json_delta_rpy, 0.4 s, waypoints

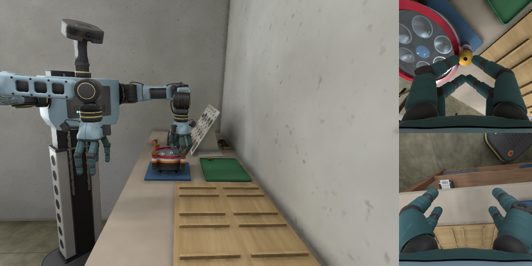R 501 -164 162, 2 1 -100, -66 75 -1, 87, tips 19 -52 131, 19 52 131, -19 52 131, -19 -52 131. L 510 193 127, 0 0 -100, 100 0 0, 18, tips 19 17 131, 19 -18 130, -19 -5 127, -19 7 127. Base. Camera 1146 -446 422, -62 75 -23, 76 65 5

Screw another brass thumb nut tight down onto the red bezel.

{"right": {"position": {"x": 0.3, "y": 0.3, "z": -0.2}, "rotation": {"roll": -0.2, "pitch": 0.6, "yaw": -0.3}, "grip": 0.79, "thumb": {"thumb_x": 0.0, "thumb_y": 0.0, "thumb_z": 0.3}, "index": {"index_x": 0.0, "index_y": 0.2, "index_z": 0.0}, "middle": {"middle_x": 0.0, "middle_y": 0.3, "middle_z": 0.0}, "ring": {"ring_x": 0.0, "ring_y": -0.1, "ring_z": 0.1}}, "left": {"position": {"x": -17.0, "y": 11.0, "z": -0.7}, "rotation": {"roll": 0.0, "pitch": 0.1, "yaw": -65.0}, "grip": 0.03, "thumb": {"thumb_x": -0.1, "thumb_y": -11.1, "thumb_z": -3.9}, "index": {"index_x": 0.0, "index_y": 19.7, "index_z": -8.8}, "middle": {"middle_x": 0.0, "middle_y": 6.3, "middle_z": -3.5}, "ring": {"ring_x": 0.0, "ring_y": -6.1, "ring_z": -3.8}}, "base": {"forward": 0.0, "left": 0.2, "turn_left": 0.0}}
